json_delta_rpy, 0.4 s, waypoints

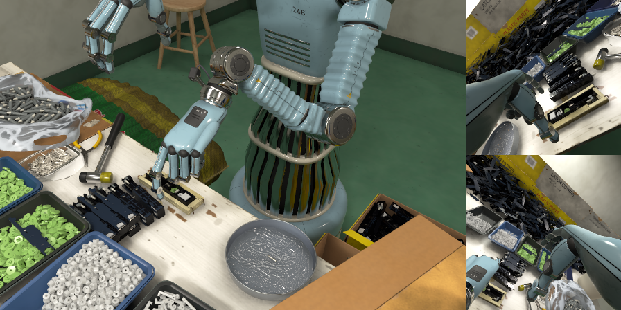R 612 7 318, 0 0 -100, 100 0 0, 108, tips 16 23 126, 25 155 127, 7 155 127, -11 156 122, -28 156 103. L 616 93 74, -5 0 -100, -100 -7 5, 64, tips 16 -28 127, 16 -149 128, 7 -69 82, -10 -63 71, -21 -61 63. Camera 998 556 626, -58 -49 -64, -65 76 1

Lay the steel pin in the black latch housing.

{"right": {"position": {"x": -0.1, "y": 0.1, "z": -0.3}}, "left": {"position": {"x": 0.0, "y": 39.3, "z": 7.4}, "rotation": {"roll": -0.2, "pitch": 0.0, "yaw": 15.6}, "grip": 0.39, "thumb": {"thumb_x": 0.0, "thumb_y": -14.8, "thumb_z": 0.4}, "index": {"index_x": 0.0, "index_y": 17.7, "index_z": -0.7}, "middle": {"middle_x": 0.0, "middle_y": 0.0, "middle_z": -0.2}, "ring": {"ring_x": -0.2, "ring_y": -0.3, "ring_z": -0.2}, "little": {"little_x": 0.4, "little_y": 0.1, "little_z": -0.9}}}
